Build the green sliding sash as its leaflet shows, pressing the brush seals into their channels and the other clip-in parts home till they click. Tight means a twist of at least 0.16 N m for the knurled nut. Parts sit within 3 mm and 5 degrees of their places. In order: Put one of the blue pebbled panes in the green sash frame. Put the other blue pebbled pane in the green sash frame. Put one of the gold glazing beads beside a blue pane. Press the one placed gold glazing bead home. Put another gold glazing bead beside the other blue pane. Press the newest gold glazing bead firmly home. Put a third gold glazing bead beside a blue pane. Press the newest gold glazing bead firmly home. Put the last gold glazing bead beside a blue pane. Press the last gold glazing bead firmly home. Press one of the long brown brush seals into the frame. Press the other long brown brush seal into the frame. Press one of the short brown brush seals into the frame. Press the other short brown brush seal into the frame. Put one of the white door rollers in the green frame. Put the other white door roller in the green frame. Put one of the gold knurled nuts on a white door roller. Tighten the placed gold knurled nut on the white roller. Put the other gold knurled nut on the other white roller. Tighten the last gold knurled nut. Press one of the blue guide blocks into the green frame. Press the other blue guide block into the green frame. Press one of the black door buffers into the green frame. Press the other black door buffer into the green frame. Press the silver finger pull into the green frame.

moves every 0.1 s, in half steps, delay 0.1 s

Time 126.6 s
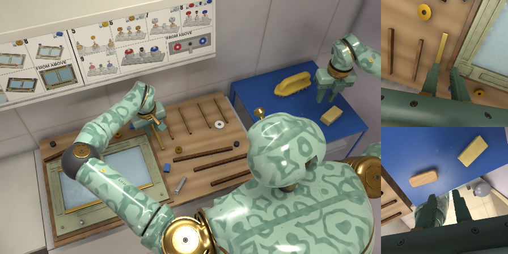C554 R609722438500600500599500510028e669686400 L467755432508599513408512462021e432687361

L506530509
L499514502
hold
hold
hold
L500506500496500499500
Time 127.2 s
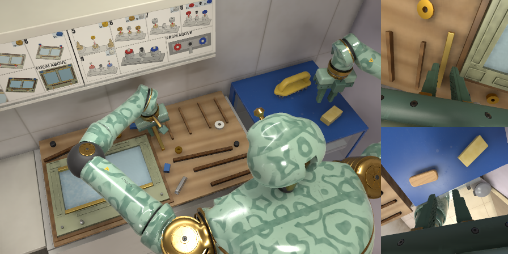C554 R609722438500600500599500510028e669686400 L468759434508599514408513463021e433690362

L503514500494500498500
L506524499490500497500
L506530502488502496500
L504528501
L503520500497500498500
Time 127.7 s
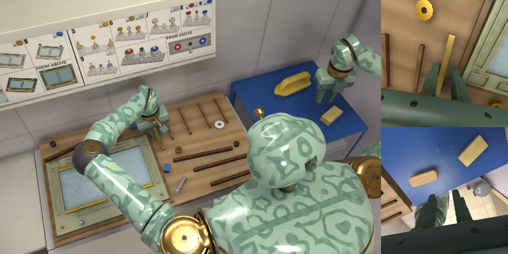C554 R609722438500600500599500510028e669686400 L469764434511599506408512463021e436693366

hold
hold
hold
L500500500500500500479
hold
hold
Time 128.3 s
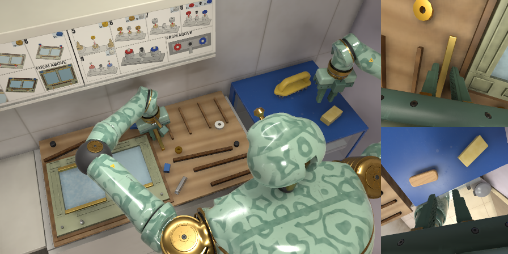C554 R609722438500600500599500510028e669686400 L469766434512599505408513463012e436694367

hold
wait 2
L498490499
L497478498502500501500
L497460498503500502500
L497448498506498502500
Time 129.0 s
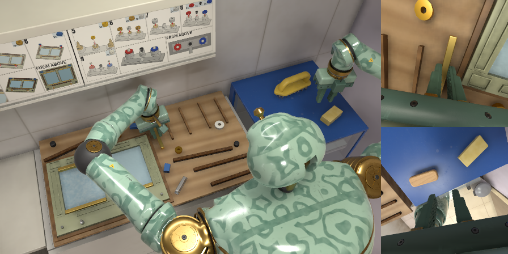C554 R609722438500600500599500510028e669686400 L468762434511599506408512463011e435691365

L492442494511490505500
L483446490513476507500
L468460479508450506500
L451478469502424504500
L441490465496408502500
